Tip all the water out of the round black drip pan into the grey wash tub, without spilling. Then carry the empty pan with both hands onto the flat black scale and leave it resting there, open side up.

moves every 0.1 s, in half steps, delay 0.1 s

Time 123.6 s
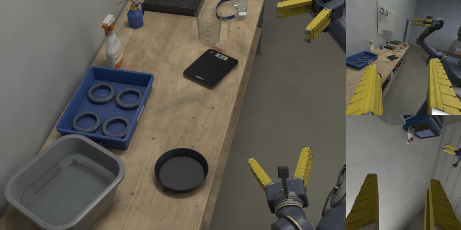C546 R576727559412514454546500411110e623773653 L558762464501508600596471501110e546837373

hold
R498504499 L497504501
R494508500504500500492 L492508504499500497492
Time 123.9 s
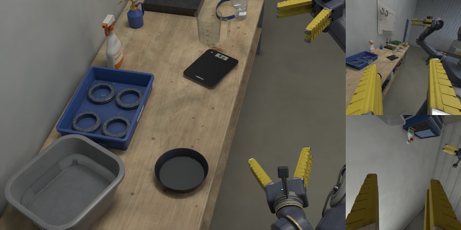C546 R576727559412514454546500411110e623773653 L558762464501508600596471501110e546837373

R485524499512500496500 L476522513496498494500
R474546495520502492483 L459538523493498491483
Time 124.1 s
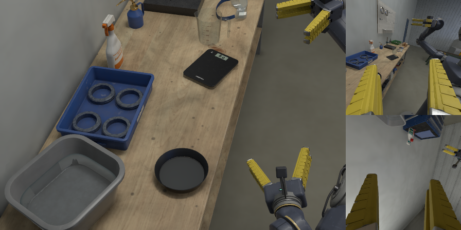C546 R575728559412515455546502411108e623773653 L557763465501508600595470501109e546837373

R462566492528502489500 L445556533490496488500
R455576490534502489492 L434568540487496484490
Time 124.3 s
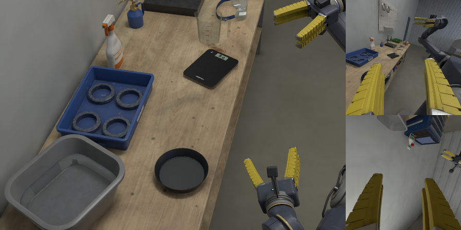C546 R572734558413522457546507411093e623772653 L552768468501511599594467503093e547839373

R452580491536502488500 L431574543485494484500
R450582490536502488489 L432576545487494484489
